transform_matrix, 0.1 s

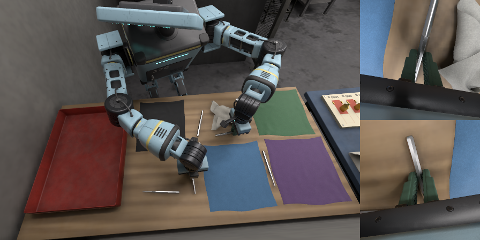R 663 -112 864, 0 0 -100, 26 96 0, 11. L 571 149 867, 1 0 -100, -98 19 -1, 13. Base. Camera 819 -199 1597, -48 16 -86, 38 92 -4
right matrix: -0.965 0.263 0.003 0.663 0.263 0.965 -0.003 -0.112 -0.004 -0.003 -1.000 0.864; gripper: 0.011
left matrix: -0.195 -0.981 0.010 0.571 -0.981 0.195 0.000 0.149 -0.002 -0.009 -1.000 0.867; gripper: 0.013
base: 0.000 0.000 0.000

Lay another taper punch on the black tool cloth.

right matrix: -0.965 0.263 0.000 0.663 0.263 0.965 -0.006 -0.112 -0.002 -0.005 -1.000 0.868; gripper: 0.000
left matrix: -0.195 -0.981 0.004 0.571 -0.981 0.195 -0.007 0.149 0.006 -0.005 -1.000 0.870; gripper: 0.000
